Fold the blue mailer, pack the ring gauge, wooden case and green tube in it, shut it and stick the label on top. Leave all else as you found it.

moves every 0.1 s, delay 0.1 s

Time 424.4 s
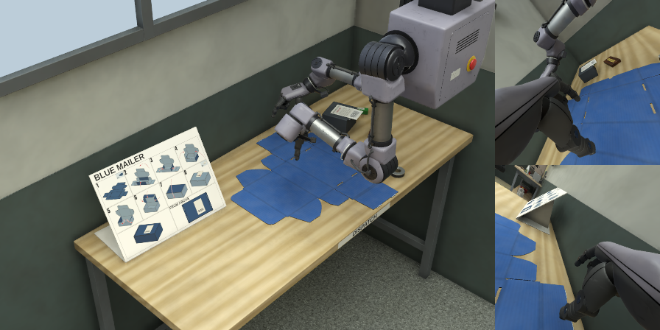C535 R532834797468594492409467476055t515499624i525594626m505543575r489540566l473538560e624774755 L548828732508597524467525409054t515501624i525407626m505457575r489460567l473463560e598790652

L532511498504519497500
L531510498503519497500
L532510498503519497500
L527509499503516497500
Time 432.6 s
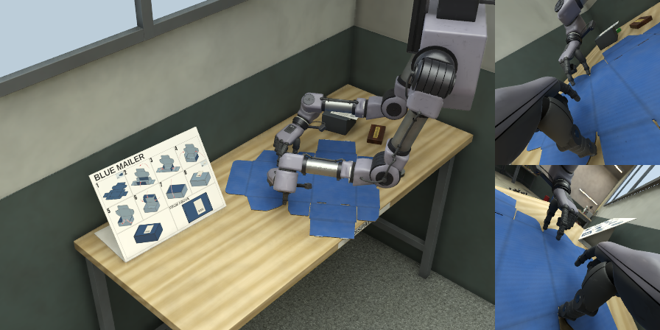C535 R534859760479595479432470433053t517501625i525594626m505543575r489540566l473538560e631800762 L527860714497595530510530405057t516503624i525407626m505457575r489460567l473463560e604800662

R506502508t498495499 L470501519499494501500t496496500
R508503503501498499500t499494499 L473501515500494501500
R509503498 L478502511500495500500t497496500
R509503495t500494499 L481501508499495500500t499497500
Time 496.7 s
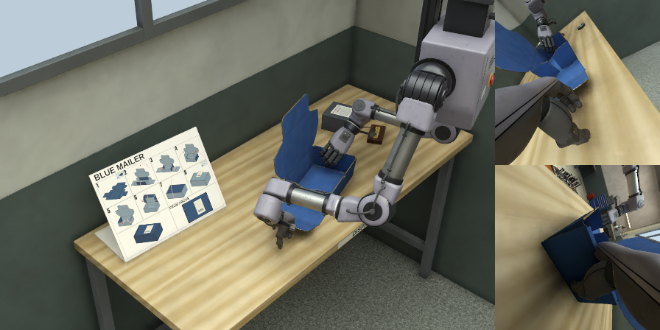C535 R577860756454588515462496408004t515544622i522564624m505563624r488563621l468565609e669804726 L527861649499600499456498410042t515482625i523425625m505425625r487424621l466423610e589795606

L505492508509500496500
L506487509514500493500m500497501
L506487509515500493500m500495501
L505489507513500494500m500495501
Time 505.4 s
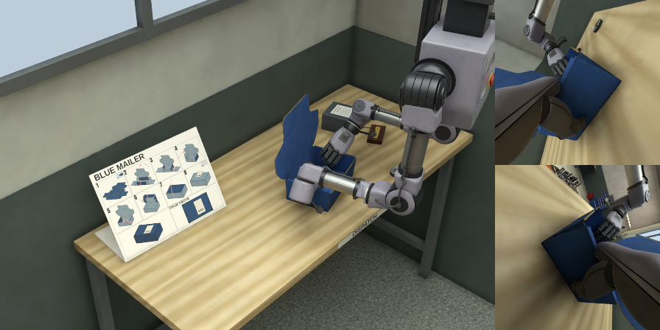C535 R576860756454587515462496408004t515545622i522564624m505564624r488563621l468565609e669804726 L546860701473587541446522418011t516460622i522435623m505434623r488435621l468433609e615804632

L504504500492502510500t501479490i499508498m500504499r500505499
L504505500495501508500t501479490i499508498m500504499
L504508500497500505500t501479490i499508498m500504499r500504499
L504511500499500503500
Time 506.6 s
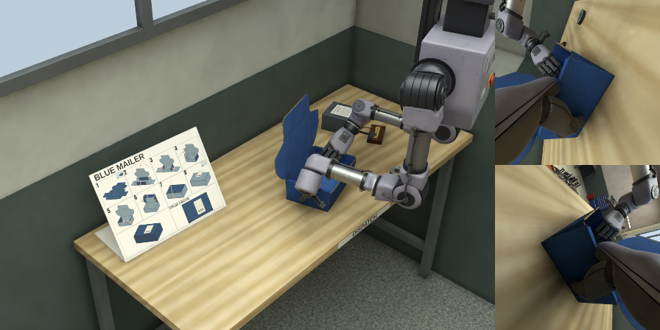C535 R576860756454587515462496408005t514543622i522563624m505563624r488562621l468565609e669804726 L546860701463588531443505418004t515457622i522438624m505438624r488439621l468434609e621804639

R500515498r500502500 L504516500
R501515498503499503500t500502499i500502500m500502500l500502500 L504515499501500505500t500499499i500498500m500498500r500498500l500498500
Rt500502499i500502500m500502500r500502500l500502500 L504516498t500499499i500498500m500498500r500498500l500498500
R502516499503500504500t500498499i501506500m500506500r500505500l499505500 L504517498501500506500t500504499i500495500m500495500r499494500l499495500
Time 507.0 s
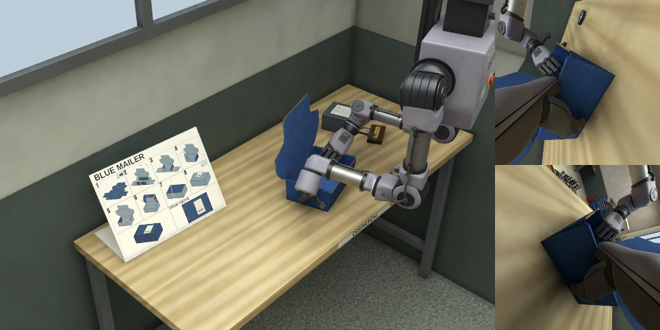C535 R576861755453587513464495407011t515539623i522565624m505565624r488564621l468566609e669804727 L546860701463587532443506418010t516461622i522436624m505436624r488437621l468432609e621804639

R502517499504501504500t500486500i501511501m500510501r499509500l498507500 L504517498501500506500t500516501i501490501m500490501r499490500l498492500
Rt500477501i501514502m500512502r499511501l498509500 L505518498501500506500t499524502i501486502m500487502r499490500l498491500
R503516499i501511501m500509501r499509501 L505517497t499518502m500491501r499491500
R503513499503500502500t500490501r500504500l499504500 L505513497499500505500t500508501
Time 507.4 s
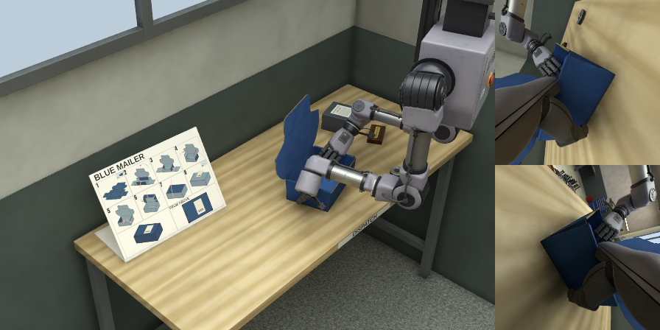C535 R575860755452587513464494407044t515520624i523579625m505577625r487576622l466576609e669804727 L546860702462586533442506419043t515481624i523422625m505424625r487426621l466423609e621804638

R503509499i500501500m500501500r500501500 L504510497499499504500i500499500m500499500
R502508499i500499500m500498500 L504509498i500501500m500501500l500501501
Ri500498500 Li500502500
Ri500497500 L504509498500500504500i500503500
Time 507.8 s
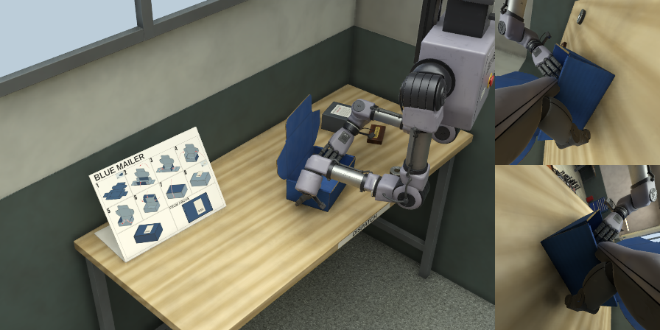C535 R575860755452586513464494407046t515517624i523580625m505577625r487577622l466577610e669804727 L546860702462587532443505418045t515483624i523422626m505424625r487423621l466423610e621804639

R503508499503501501500i500497500 Li500502500
Ri500497500
R502509499
hold
R502507499 L504508498
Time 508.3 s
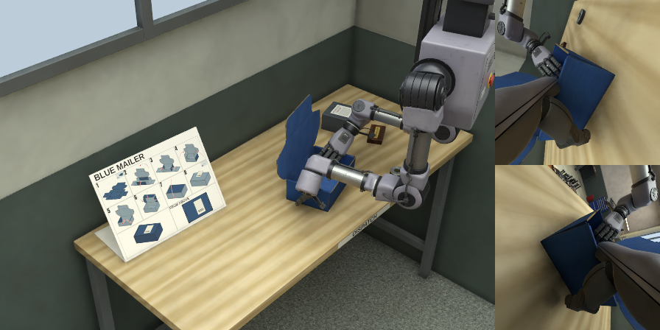C535 R576860755452586514464495407044t515517624i523576625m505577625r487577622l466577610e669804727 L546860702462586533443505418043t515483624i523424626m505424625r487423621l466423610e621804639

R502501499502500500500 L504502498499500502500
R502495499 L504496498
R501495499 L503496499
L501498500
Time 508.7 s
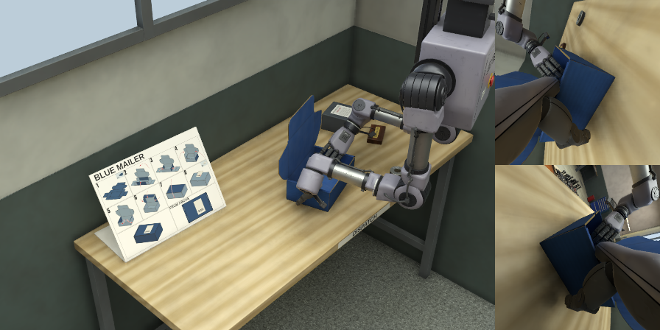C535 R576859755452587515464496407044t515517624i523576625m505577625r487577622l466577610e669804726 L547859701461587532442504418043t515483624i523424626m505424625r487423621l466423610e622804639

L499500500500500501500
R500500500500500500500
L500501500
hold
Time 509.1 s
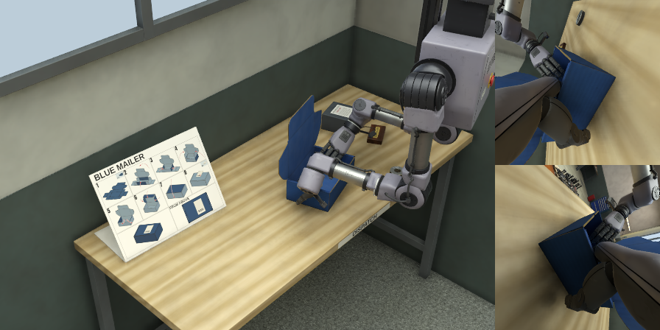C535 R576858755452586515464496407044t515517624i523576625m505577625r487577622l466577610e669804726 L547859701461586532442504418043t515483624i523424626m505424625r487423621l466423610e623804639

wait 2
R499501500 L500501501
L501501502
R499501501 L500501502
hold
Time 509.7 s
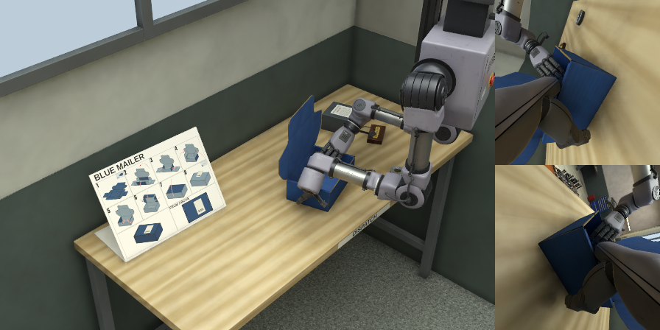C535 R576859755452586515464496407044t515517624i523576625m505577625r487577622l466577610e669804726 L547859702461586532442504418043t515483624i523424626m505424625r487423621l466423610e623804640

R499501500
hold
R500496499499501498500t500497500i500503500m500503500r500503500l499503500 L501496500499499498500
R502480498496503494500t500494500i501506500m500506500r499506500l499506500 L503480499498496493500
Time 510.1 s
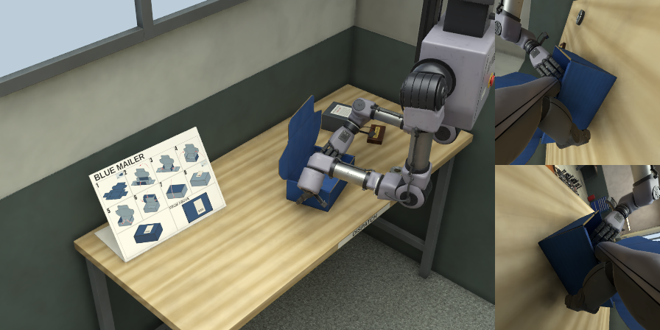C535 R576858755453587515463496407045t515517624i523577625m505577625r487577622l465578610e668804726 L547858701461587531443504418043t515483624i523424626m505424625r487423621l466423610e623804640

R503465498492505491500t500491500i501509500m500509500r499509500l498509500 L503466498498494488500
R504457499488505490500t500489500i501510500m500510500r499511500l498509499 L503461496499494486500
R506460501486506491500m500508500 L502462495501495485500
R510476502489510492500i500504500 L501470493501496485500
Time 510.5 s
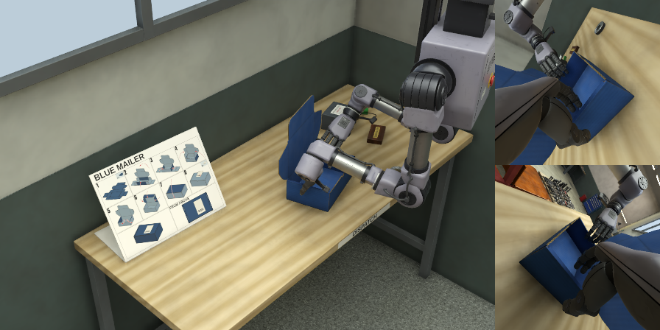C535 R578842754465594504455487412068t515506624i524588625m505588625r485589622l463588609e667804729 L549843700476593527452513413043t515483624i523424626m505424625r487423621l466423610e620804639

R514490504492514492500r500501500 L498477488500498485500
R516499506494516493500 L493485479500500484500
R518501512495517494500 L488489474500501485500
R518501516496517495500 L487495474499501488500
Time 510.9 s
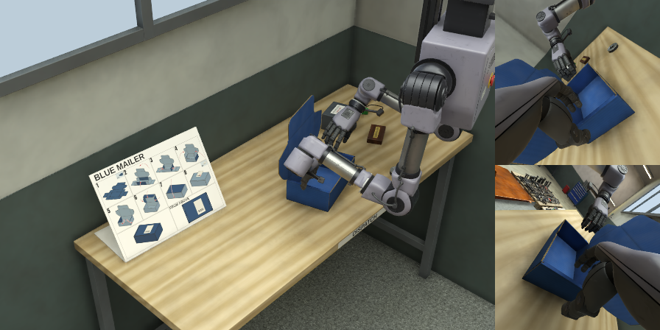C535 R585839757476597501435484426071t514504624i524589625m505590625r485590622l463589609e676804731 L547835692497597526457522413043t515483624i523424626m505424625r487423621l466423610e607803626

R521501520496517495500 L490498481499501491500
R522501522496517496500 L495500491
R522501525497518497500 L498500497
R522502526497517498500
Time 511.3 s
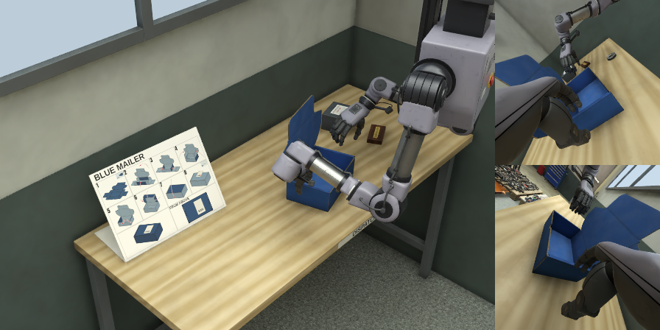C535 R593839765481598500419485444071t514504624i524589625m505590625r485590622l463589609e686802737 L544834687505597525458525413043t515483624i523424626m505424625r487423621l466423610e600801620

R523502527497518498500
R523502528498518498500
R523502529498518498500
R523502530498518499500
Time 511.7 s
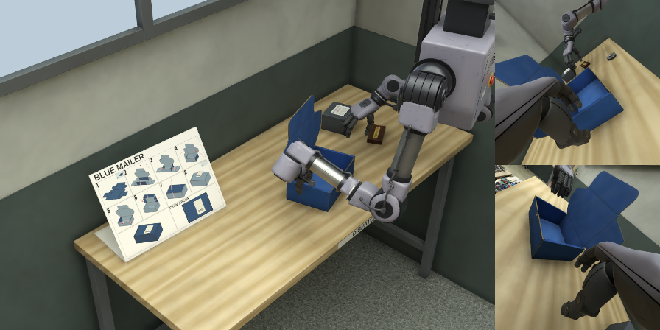C535 R605840778485599501405486471071t514504624i524589625m505590625r485590622l463589609e706793751 L544834686505597525458525413043t515483624i523424626m505424625r487423621l466423610e600801619

R523503532499518499500
R524503532499518499500
R524503532499518499500
R524504533499519499500
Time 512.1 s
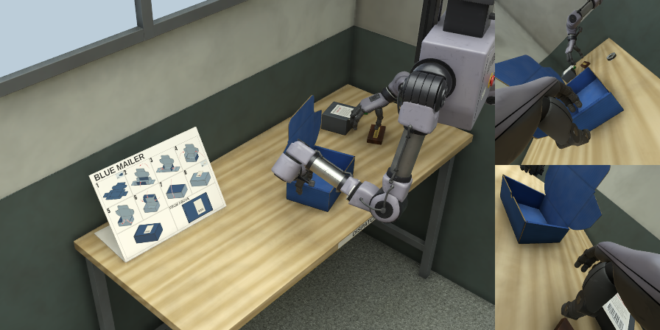C535 R614841790487599502401487495071t514504624i524589625m505590625r485590622l463589609e716785759 L544834687505597525458525413043t515483624i523424626m505424625r487423621l466423610e600801619

R523504533499519499500
R523503533499518499500
R523503534499518499500
R523504534500518499500
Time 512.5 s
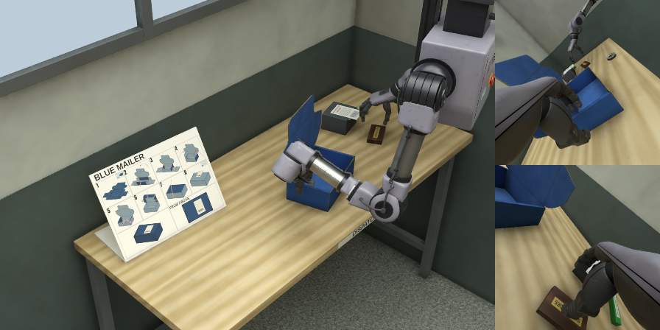C535 R626842806489599503404489525071t514504624i524589625m505590625r485590622l463589609e726771770 L545834687505597525458525413043t515483624i523424626m505424625r487423621l466423610e600801619

R523504534500519499500
R524504535500519498500
R522504533500517498500
R518504527500514499500
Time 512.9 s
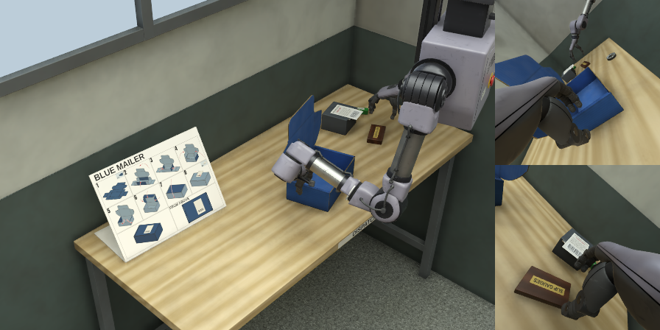C535 R636844821492600505414491550071t514504624i524589625m505590625r485590622l463589609e728764776 L545834687505597525458525413043t515483624i523424626m505424625r487423621l466423610e600801619

R513503519500511500500
R507502510500506500500
R502501503
hold
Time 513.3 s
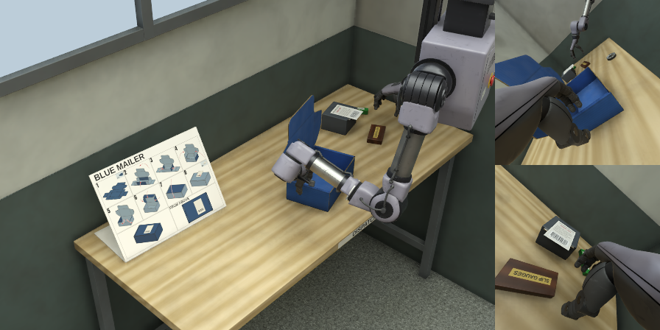C535 R640845826493600505419491558071t514504624i524589625m505590625r485590622l463589609e728762777 L544834687505597525458525413043t515483624i523424626m505424625r487423621l466423610e600801619

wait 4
L500499500
hold
hold
hold
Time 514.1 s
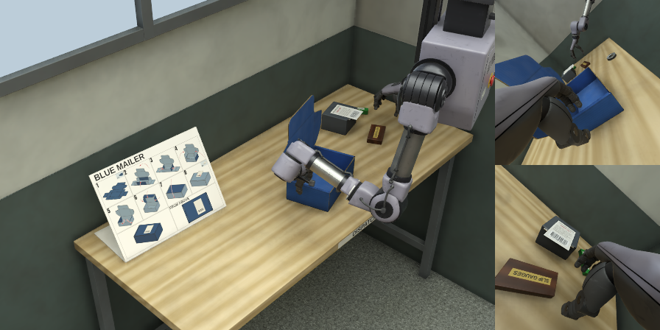C535 R640845826493600505419491558071t514504624i524589625m505590625r485590622l463589609e728762777 L544834687505597525458525413043t515483624i523424626m505424625r487423621l466423610e600801619

B496499506
B485496521
L502501499 B471493538
B460489553
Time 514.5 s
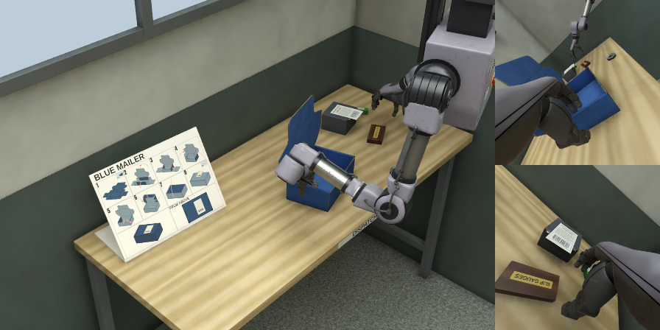C535 R637844825492600505417491555071t514504624i524589625m505590625r485590622l463589609e728762778 L547834682504597525461525411043t515483624i523424626m505424625r487423621l466423610e604801618

B453487562
B451486565
B454487561
B460489554
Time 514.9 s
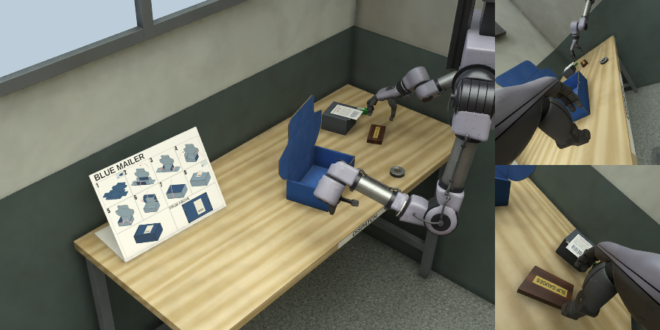C535 R631845814492600504407491537071t514504624i524589625m505590625r485590622l463589609e729762788 L573834655499597525480525405043t515483624i523424626m505424625r487423621l466423610e643801604

B471493540
B484496523
hold
hold
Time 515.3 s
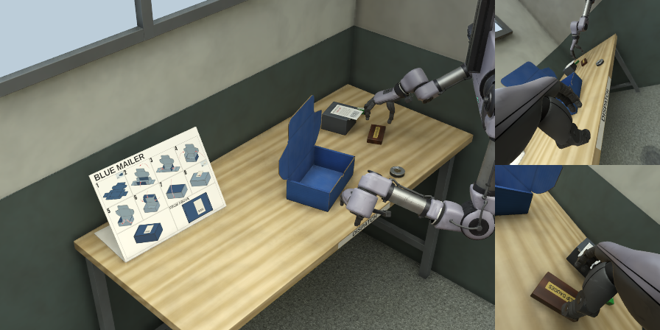C535 R629845809492600503405491529071t514504624i524589625m505590625r485590622l463589609e728762792 L584834647497597525488525404043t515483624i523424626m505424625r487423621l466423610e658801601

hold
hold
hold
hold
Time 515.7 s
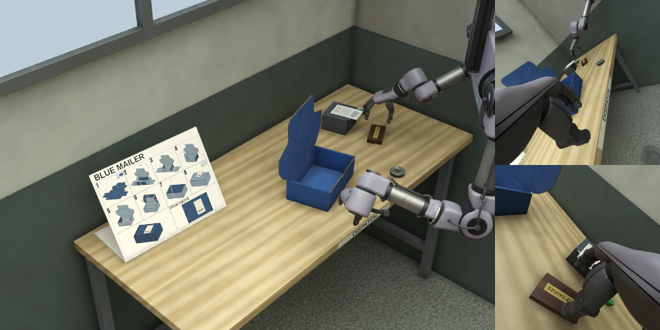C535 R628845810491600503405491529071t514504624i524589625m505590625r485590622l463589609e728762792 L583834647497597525488525404043t515483624i523424626m505424625r487423621l466423610e657801601

R502523499500501500500
R503544496500502500500
R501545492
R499531497
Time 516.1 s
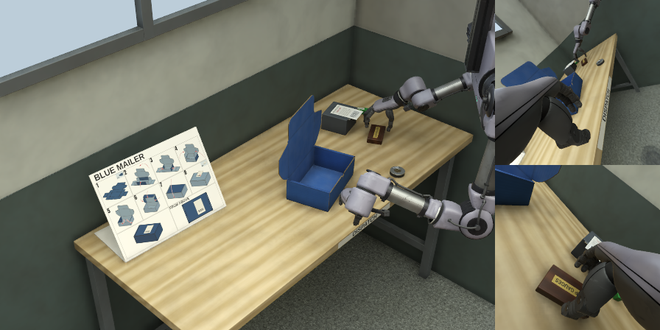C535 R629858808491600502405491531071t514504624i524589625m505590625r485590622l463589609e726777779 L583834647497597525488524404043t515483624i523424626m505424625r487423621l466423610e657801601

R500514502
R501505501
hold
hold
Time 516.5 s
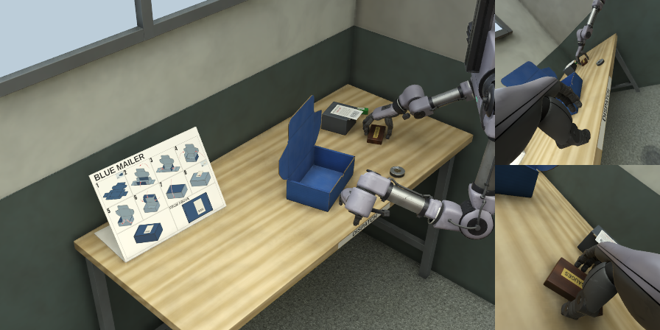C535 R629862808491600503405491531071t514504624i524589625m505590625r485590622l463589609e725780776 L583834647497597525488525404043t515483624i523424626m505424625r487423621l466423610e657801601

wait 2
R500499500
hold
R500499500
hold
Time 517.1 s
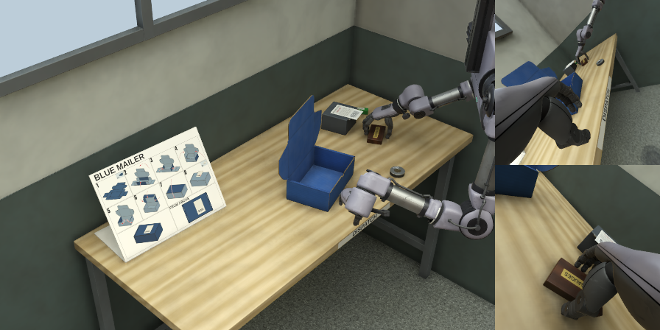C535 R629862808491600503405491531071t514504624i524589625m505590625r485590622l463589609e725780776 L583834647497597525488525404043t515483624i523424626m505424625r487423621l466423610e657801601

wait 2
Rt501504500i500496500m500496500r500497500l501494501
Rt501506500i499494500m500495500r500495500l502493501
Rm500495500l501493500
Rt500505500i499494500m500495500r500495500l501495500
Rt500505500i500500501m500495500r500495500l501496500
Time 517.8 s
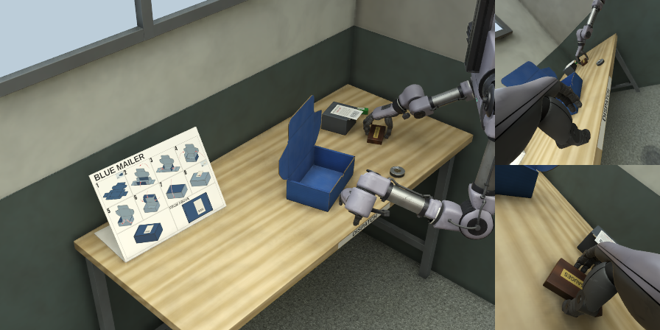C535 R629862808491600503405491531061t515509624i524584625m505585625r486586622l465581609e725780776 L583834647497597525488525404043t515483624i523424626m505424625r487423621l466423610e657801601

Rt500505500i500501500m500495500r500495500l501495500
Rt500503500i500498500m500499500r500499500l500498500
Rt500512499i499492499m500498499r500499500
Rt501521497i499488499m500495499r500498500
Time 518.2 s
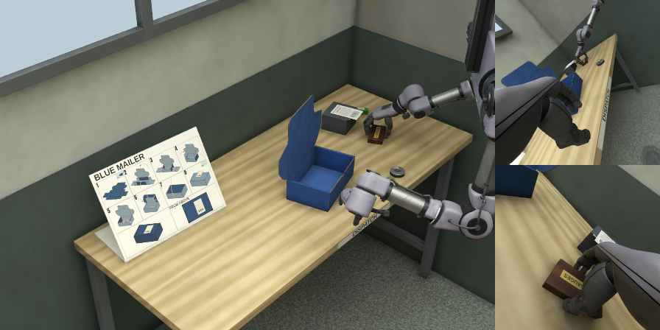C535 R629862808491600503405491531056t515511624i524582625m505583625r486583622l466577609e725780776 L583834647497597525488525404043t515483624i523424626m505424625r487423621l466423610e657801601

Rt501524497i499488499m500494499r500497500
R500497501t501524496i499487498m500492499
R500492501i499486498l500498500
R500485500
R500477500t502524496i499487499
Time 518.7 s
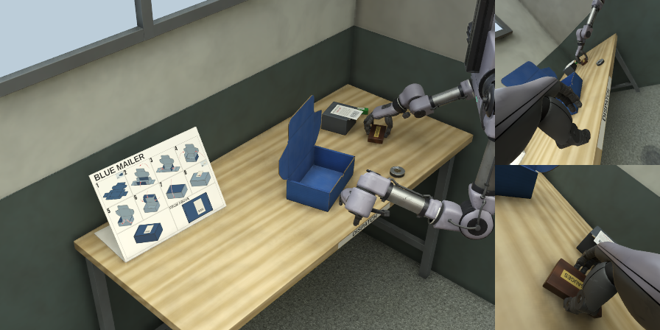C535 R629860809491600503405491531055t515512624i524581625m505582625r486583622l466577609e726778778 L583834647497597525488525404043t515483624i523424626m505424625r487423621l466423610e657801601

R500477500
hold
R499497500
hold
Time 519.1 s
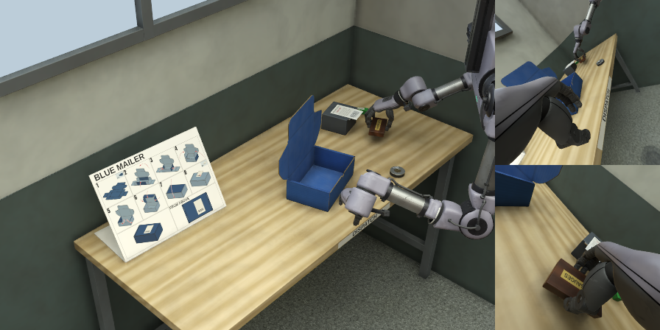C535 R629853809492600503405491531055t515512624i524581625m505582625r486583622l466576609e728772783 L583834647497597525488525404043t515483624i523424626m505424625r487423621l466423610e657801601

hold
hold
R494494490500497500500
R488488478500494501500
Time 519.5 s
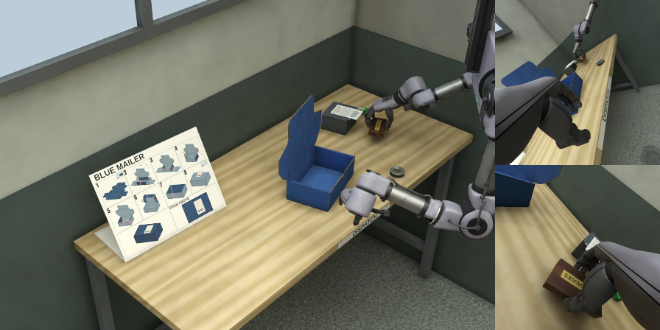C535 R629853808492600503405491531055t515512624i524581625m505582625r486583622l466576609e728773783 L583834647497597525488525404043t515483624i523424626m505424625r487423621l466423610e657801601

R481483467500490501500
R476480460500487501500
R473478458500486501500
R472478456500485501500
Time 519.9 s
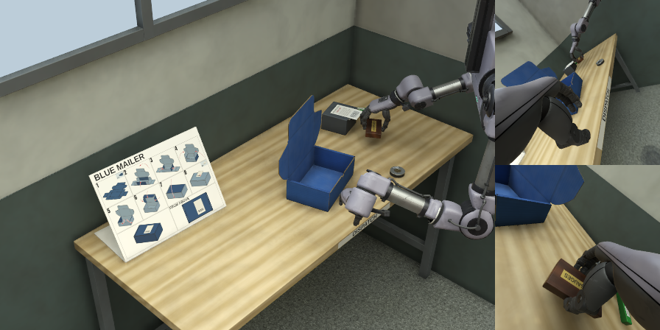C535 R621847796490599502402490518055t515512624i524581625m505582625r486583622l466576609e727776780 L583834647497597525488525404043t515483624i523424626m505424625r487423621l466423610e657801601

R472481456500484501500
R472482455500483501500
R470483454500482501500
R470486455499483502500
